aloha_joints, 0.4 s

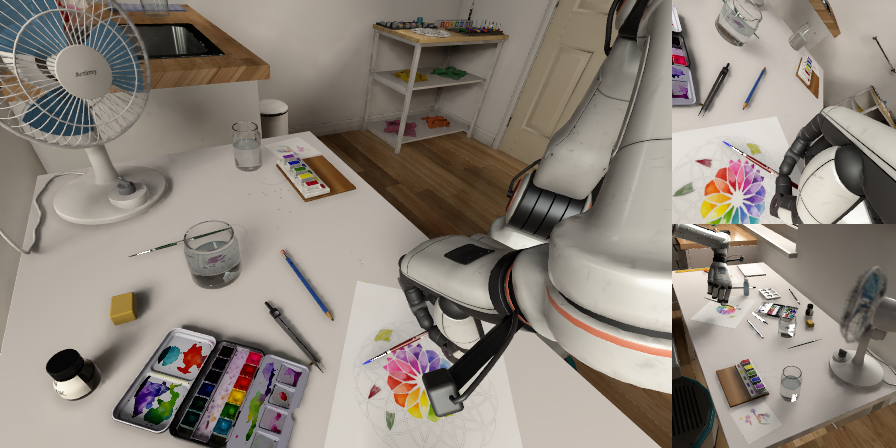R joints -29 7 106 -65 122 82, 426 100 52, -22 2 -98, -11 -99 0, 0, tips 24 56 155, 27 77 156, 9 64 89, -15 61 80, -31 57 75. Torso joints 241. Base. Camera 686 247 436, -41 -66 -63, -87 48 7
[-0.501, 0.120, 1.856, -1.137, 2.121, 1.435, 0.00, 0.024, 0.056, 0.155, 0.027, 0.077, 0.156, 0.009, 0.064, 0.089, -0.015, 0.061, 0.080, -0.031, 0.057, 0.075, 0.241, 0.000, 0.000, 0.000]

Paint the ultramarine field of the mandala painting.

[-0.498, 0.120, 1.858, -1.136, 2.117, 1.435, 0.00, 0.026, 0.061, 0.152, 0.028, 0.072, 0.153, 0.009, 0.064, 0.089, -0.014, 0.061, 0.080, -0.031, 0.056, 0.075, 0.241, 0.000, 0.000, 0.000]
